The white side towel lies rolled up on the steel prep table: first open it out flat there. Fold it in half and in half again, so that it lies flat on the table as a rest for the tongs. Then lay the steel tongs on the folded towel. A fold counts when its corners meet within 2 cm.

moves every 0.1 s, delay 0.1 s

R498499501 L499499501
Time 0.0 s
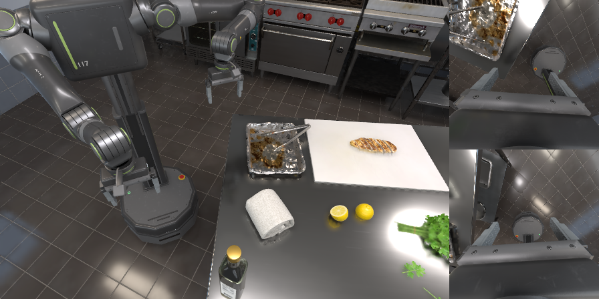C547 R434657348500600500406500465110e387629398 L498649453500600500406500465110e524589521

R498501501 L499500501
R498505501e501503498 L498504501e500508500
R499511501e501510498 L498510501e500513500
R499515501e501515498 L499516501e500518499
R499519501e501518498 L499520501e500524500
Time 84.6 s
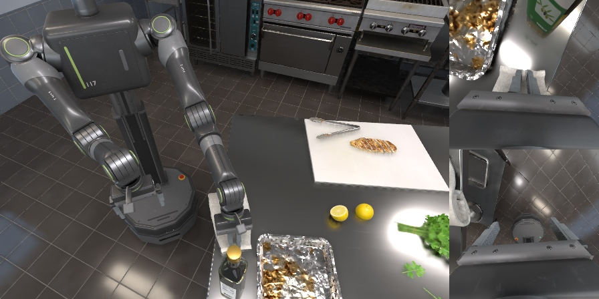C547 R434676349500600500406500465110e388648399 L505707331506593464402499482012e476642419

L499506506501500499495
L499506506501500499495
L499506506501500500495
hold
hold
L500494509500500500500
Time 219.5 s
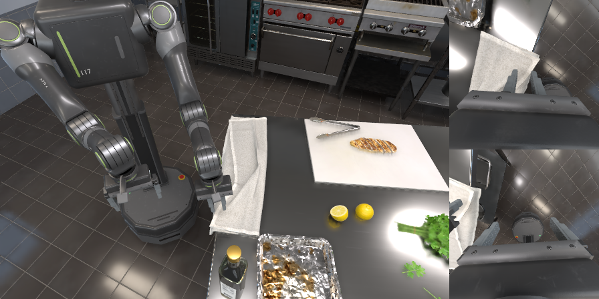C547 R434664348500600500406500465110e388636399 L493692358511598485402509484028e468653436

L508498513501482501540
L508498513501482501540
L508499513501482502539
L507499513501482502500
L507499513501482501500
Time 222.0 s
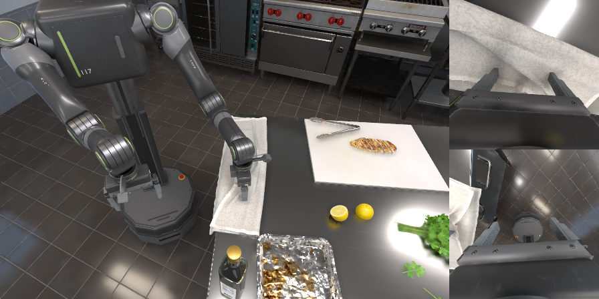C547 R434664348500600500406500465110e387636399 L515708391504600501507501400108e484658459

L499502501500500500500
hold
hold
L501501501
L510501501500498499500
L521501501500496498500
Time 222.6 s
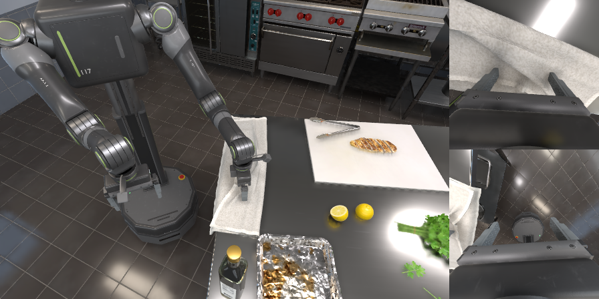C547 R434664349500600500406500465110e387636399 L515708391505600501507500400108e485658459

L526501502500496498500
L528501502500496498500
L528501502500496498500
L525501501500497498500
L515501501500498498500
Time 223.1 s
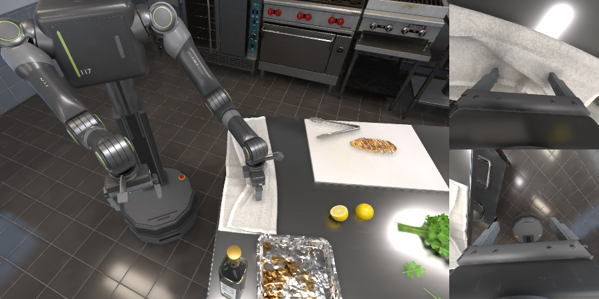C547 R434664349500600500406500465110e388636399 L528708391507600501514500401108e491653456

L505501502
hold
hold
L494486502501505500490
L488471502501511500490
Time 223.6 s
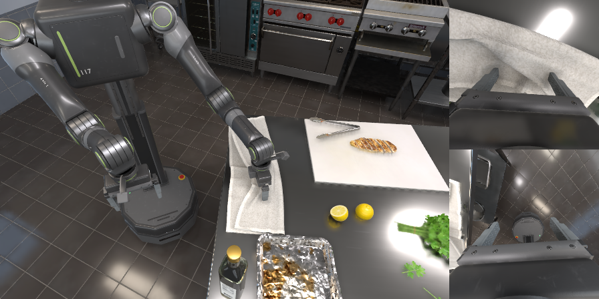C547 R434664348500600500406500465110e387636399 L532708391509600501515500401108e493651456

L483470501500515500490
L480478502500516500460
L485488501500511500460
R498499501 L494495500500504500460
L499499500500500500460
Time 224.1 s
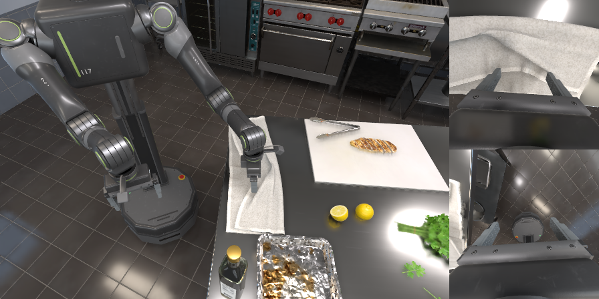C547 R434664349500600500406500465110e387636399 L525697391509600500492500400098e492653459

hold
L499499501500500500463
hold
hold
hold
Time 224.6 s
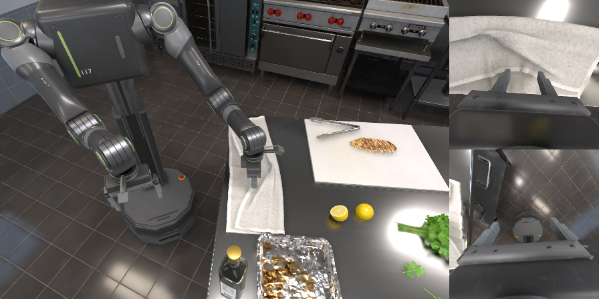C547 R434664348500600500406500465110e388636399 L525697391508600500492500400058e492653459

hold
hold
hold
L498509501
L497519501
L496523501
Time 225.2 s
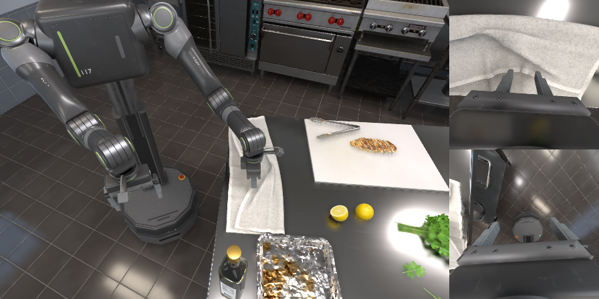C547 R434664349500600500406500465110e387636399 L525700391508600500492500400046e492654459

L496521500
L497513501499499499500
hold
L498499501500500500500
L499499501500500500490
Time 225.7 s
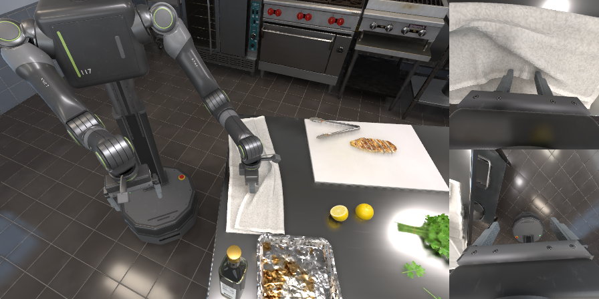C547 R434664349500600500406500465110e388636399 L524708391509600499493500400046e489656459

L499499500500500500490
L499499501500500500490
hold
L499499501500500500490
L498499501500500500490
L498499501500500500490
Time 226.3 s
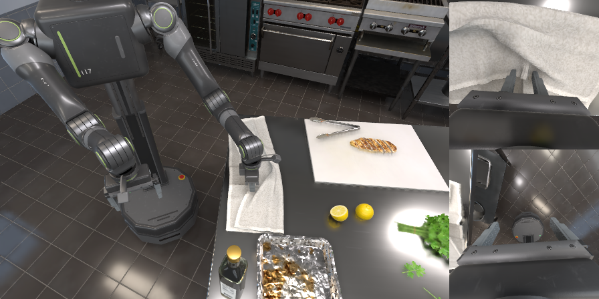C547 R434664349500600500406500465110e388636399 L524708391509600499493500400027e489656459

L499499501500500500490
L499499500500500500490
L499499500500500499492
L498499501500500499493
L498499501500500500495
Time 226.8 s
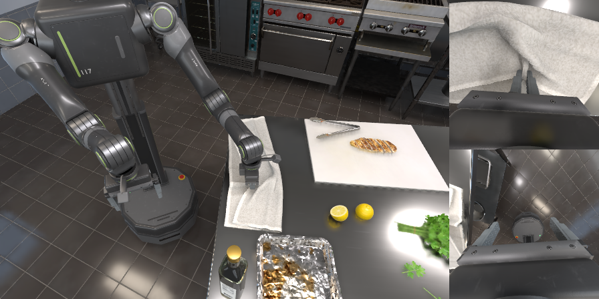C547 R434664349500600500406500465110e388636399 L524707391509600500493500400009e489656459

hold
hold
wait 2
L493486502
L487474503499501500500
L479476505
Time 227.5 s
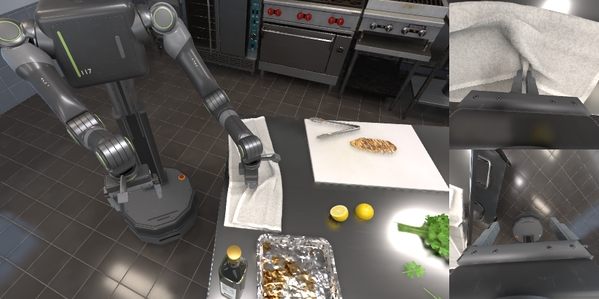C547 R434664348500600500406500465110e388636399 L523705391509600500493500400008e489656459

L473484506
L469490505
L470493504
L482497503
hold
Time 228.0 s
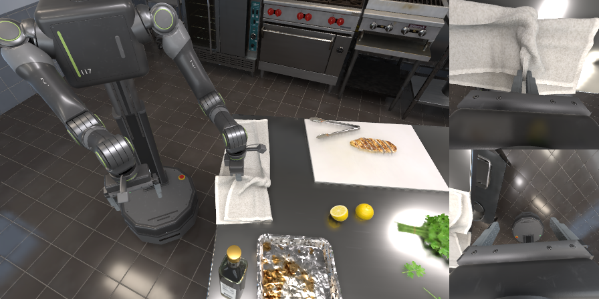C547 R434664349500600500406500465110e387636399 L509697394509600499492499400008e483661462

L499499501
hold
hold
hold
L511503499
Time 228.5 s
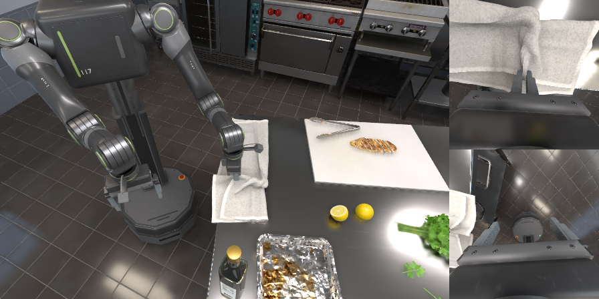C547 R434664348500600500406500465110e388636399 L508697394509600499492500400008e482661462

L524507498500500501500
L526510497
L522513498500499500500
L515515499
L509515500
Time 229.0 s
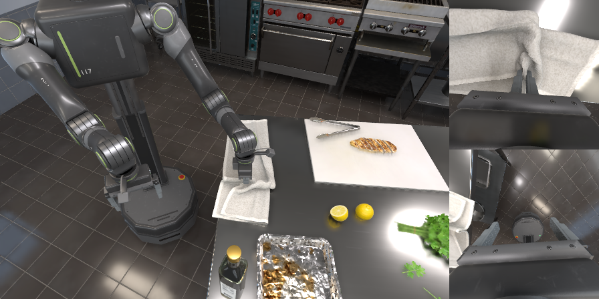C547 R434664348500600500406500465110e388636399 L519702393508600500493500400008e488657461

L504513500
L501509501500500499540
L499506502500500500540
L499505502500500500540
L499504502501500500540
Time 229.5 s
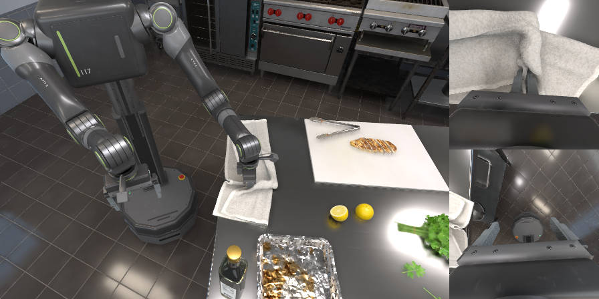C547 R434664349500600500406500465110e387636399 L522707392509600499493500400008e488657460

L498503501500500500540
L497503501500500501540
L497502501501500501531
hold
hold
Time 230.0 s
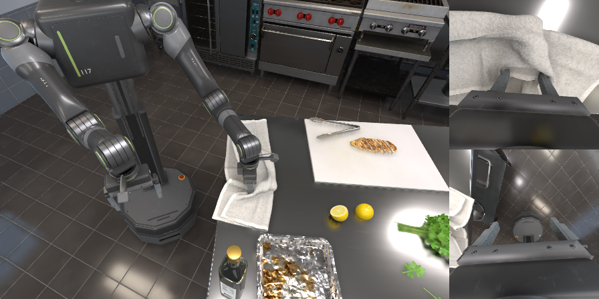C547 R434664349500600500406500465110e388636399 L522708392508600499493500400068e488657460

hold
hold
hold
L496487498500508500523
L495474495500515499500
L496477492499518498500
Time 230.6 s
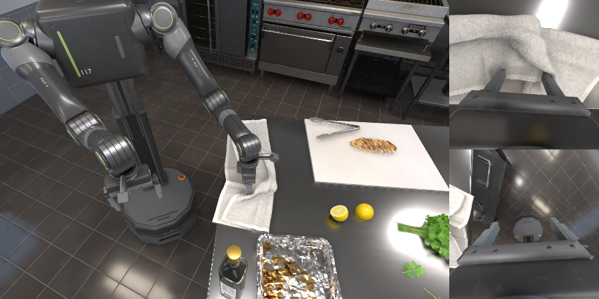C547 R434664348500600500406500465110e388636399 L522704391509600498485500401078e488656460

L496487492499518498500
L495493490499517497500
L495495488498517497500
L495496487498517498500
L496496487498517498500
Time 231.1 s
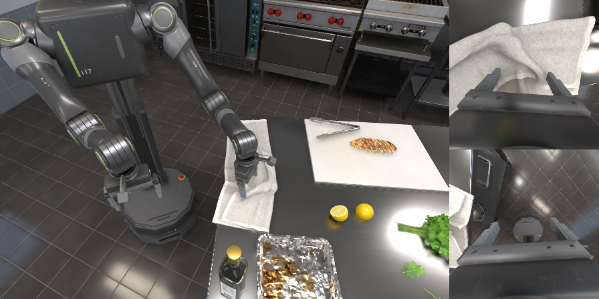C547 R434664349500600500406500465110e388636399 L520699385512599492453499412100e488656458

L496496488498517497500
L496496488498517497500
R498499501 L496497488498517497500
L496497489498517497500
L496498489498517498500
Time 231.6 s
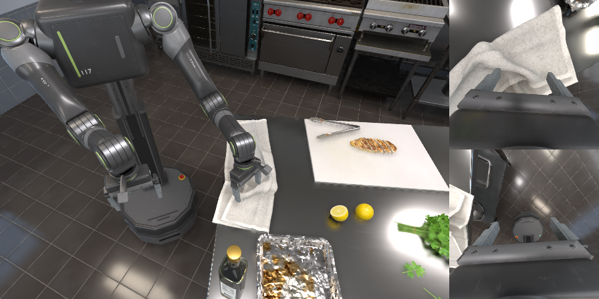C547 R434664348500600500406500465110e388636399 L519698378513598485427499432100e486656455

L496498489498517498500
L496499490497517498500
L496499490496517498500
L497499491496517499500
L497500491496517499500
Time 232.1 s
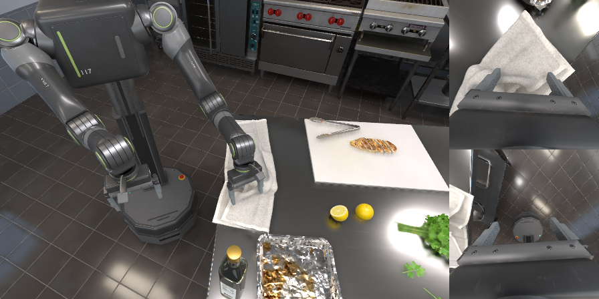C547 R434664348500600500406500465110e388636399 L517698371510597476408499460100e485655453

L497500491496517499500
L496501492496517499500
L497502492495517499500
L497502493495516500500
L497502494496516500500
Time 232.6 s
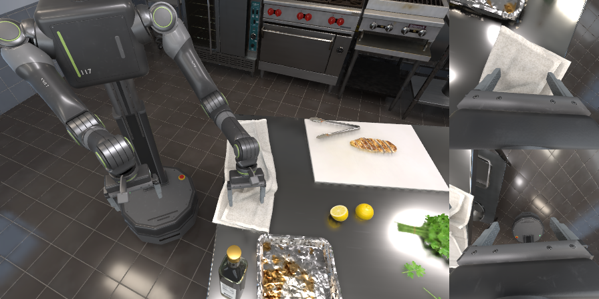C547 R434664348500600500406500465110e388636399 L516699366501594466400499492100e487654453

L497502494496517499500
L497502493496517499500
L497502494496516499500
L498500497497510500500
L498499500499503500500
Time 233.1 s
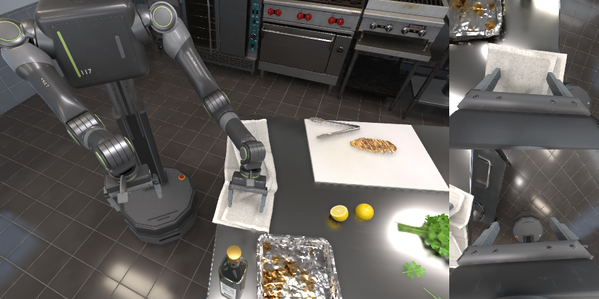C547 R434664348500600500406500465110e387636399 L515701363491592461403500523100e489652451

hold
hold
L498509498
L499518495500499500500
L499516497
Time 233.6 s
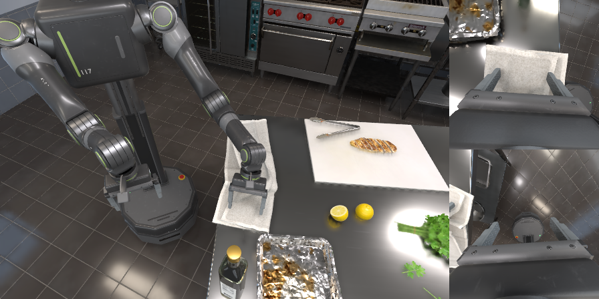C547 R434664349500600500406500465110e387636399 L515704362490591460403500523100e489652451

L500509499500499500500
L504503495500496500500
L509501491500493500500
L512501489500492499500
L513500488500492499500
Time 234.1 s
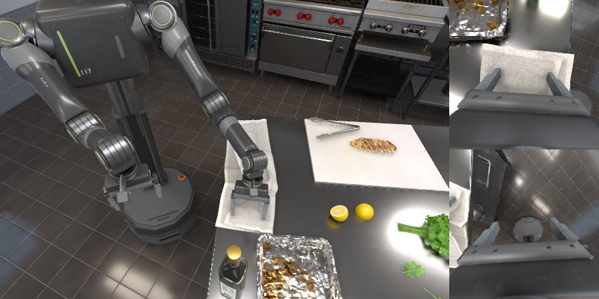C547 R434664349500600500406500465110e387636399 L518707358493591460401500516100e488649446

L512501488501491500500
L511500490501492500500
L506500495500495500500
hold
L499500502
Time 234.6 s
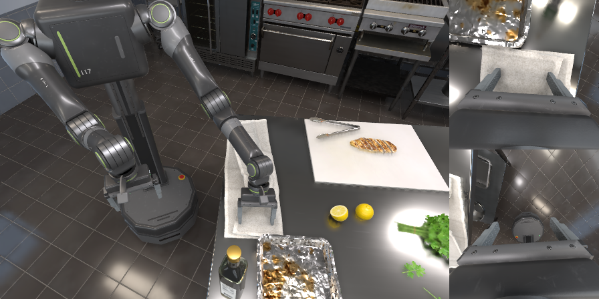C547 R434664348500600500406500465110e388636399 L524707352498591459400500504100e489642437

hold
L498498504501500499490
L495484513504500499490
L493470526507500500490
L491471540508499500500
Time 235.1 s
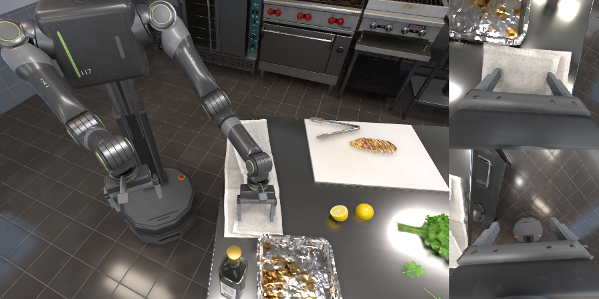C547 R434665348500600500406500465110e388636399 L523703356499593463400500504100e489644440

L489481550509499500460
L490489555510499500460
L492493555510499500460
L492498555510500500460
L494501551509500500460
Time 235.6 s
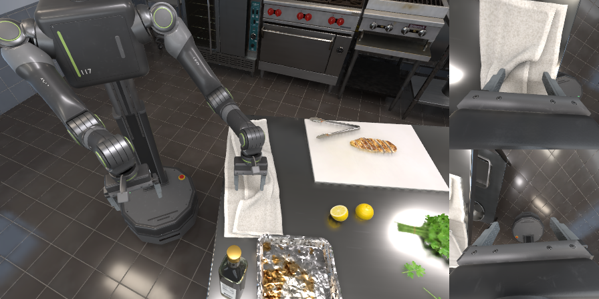C547 R434664349500600500406500465110e387636399 L519696383500598479400500502073e492654460

L496501533506500500462
hold
L498499502
hold
hold
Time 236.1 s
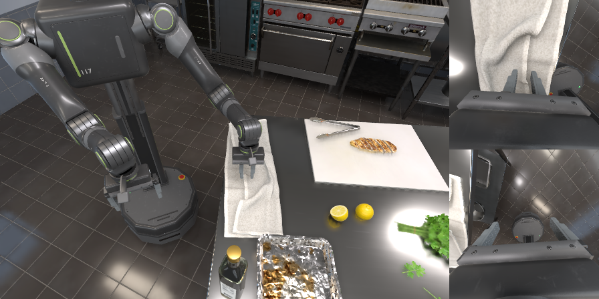C547 R434664348500600500406500465110e387636399 L518696394500599486400500502028e493656469

hold
hold
hold
L499511506501498500500
L500523511502495500500
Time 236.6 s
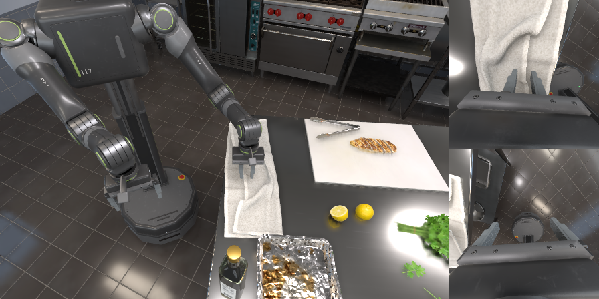C547 R434664349500600500406500465110e387636399 L518697394500599486400500502028e493656469

L500524511502495500500
L500519509502497500500
L499513505
L498508502
L498503501
